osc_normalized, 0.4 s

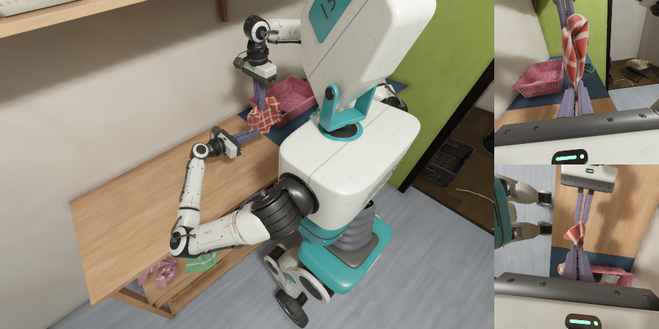R 416 -57 290, 0 0 -100, 100 -6 0, 3. L 422 -27 172, -7 -98 -21, -100 7 0, 6. Base. Camera -118 419 773, 54 -38 -75, -66 -75 -9

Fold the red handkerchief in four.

[0.002, -0.013, 0.012, 0.089, 0.000, -0.001, 1.00, -0.002, 0.026, 0.023, 0.088, -0.001, 0.000, 1.00, 0.000, 0.000, 0.000]
